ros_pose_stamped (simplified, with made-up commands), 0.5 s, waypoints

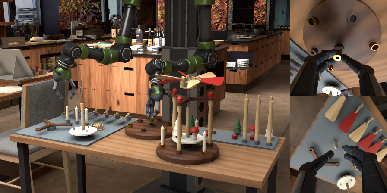R 564 -278 137, -11 8 -99, -80 59 14, 24, tips 0 -21 145, 12 20 146, -12 20 146. L 436 163 70, 11 -17 -98, 52 85 -9, 8, tips 0 13 144, 12 -13 146, -12 -11 145. Base. Camera 1865 1200 539, -78 -59 -21, -60 80 -1
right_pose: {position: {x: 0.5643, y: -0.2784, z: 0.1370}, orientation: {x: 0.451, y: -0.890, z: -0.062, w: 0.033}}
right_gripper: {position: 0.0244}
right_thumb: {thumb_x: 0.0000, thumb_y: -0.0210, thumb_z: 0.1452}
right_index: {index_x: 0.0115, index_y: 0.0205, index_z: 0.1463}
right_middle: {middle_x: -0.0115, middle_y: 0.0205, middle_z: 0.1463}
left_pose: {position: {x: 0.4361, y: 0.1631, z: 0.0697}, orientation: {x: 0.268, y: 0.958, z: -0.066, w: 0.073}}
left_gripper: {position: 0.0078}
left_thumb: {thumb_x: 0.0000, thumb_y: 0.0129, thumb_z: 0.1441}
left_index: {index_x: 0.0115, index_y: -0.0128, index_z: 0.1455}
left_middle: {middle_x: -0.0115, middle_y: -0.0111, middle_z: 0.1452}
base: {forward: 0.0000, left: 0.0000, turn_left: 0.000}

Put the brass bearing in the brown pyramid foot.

right_pose: {position: {x: 0.5642, y: -0.2783, z: 0.1371}, orientation: {x: 0.451, y: -0.890, z: -0.061, w: 0.033}}
right_gripper: {position: 0.0250}
right_thumb: {thumb_x: 0.0000, thumb_y: -0.0213, thumb_z: 0.1453}
right_index: {index_x: 0.0115, index_y: 0.0209, index_z: 0.1464}
right_middle: {middle_x: -0.0115, middle_y: 0.0209, middle_z: 0.1464}
left_pose: {position: {x: 0.4374, y: 0.1616, z: 0.0628}, orientation: {x: 0.267, y: 0.962, z: -0.052, w: 0.031}}
left_gripper: {position: 0.0000}
left_thumb: {thumb_x: 0.0000, thumb_y: -0.0027, thumb_z: 0.1374}
left_index: {index_x: 0.0115, index_y: 0.0036, index_z: 0.1380}
left_middle: {middle_x: -0.0115, middle_y: 0.0016, middle_z: 0.1394}
